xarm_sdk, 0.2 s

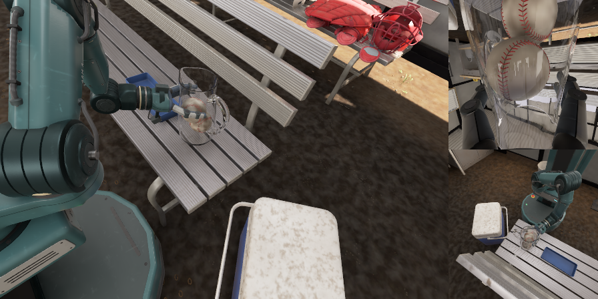R 529 75 535, 89 -38 -27, 39 92 0, 96, tips 0 -53 123, 10 59 124, -10 56 124. Camera 247 -320 982, 43 40 -81, 76 -64 8
arm.set_servo_cartesian([528.8, 75.1, 534.7, -179.0, 74.4, 158.0])
arm.set_gripper_position(775)
arm.move_thumb(0.0, -53.3, 123.1)
arm.move_index(9.7, 58.8, 124.0)
arm.move_middle(-9.7, 56.4, 124.2)

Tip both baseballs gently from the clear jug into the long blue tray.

arm.set_servo_cartesian([528.8, 75.4, 537.9, -180.2, 74.8, 157.3])
arm.set_gripper_position(659)
arm.move_thumb(0.0, -19.1, 122.2)
arm.move_index(9.7, 32.4, 128.7)
arm.move_middle(-9.7, 31.7, 127.3)
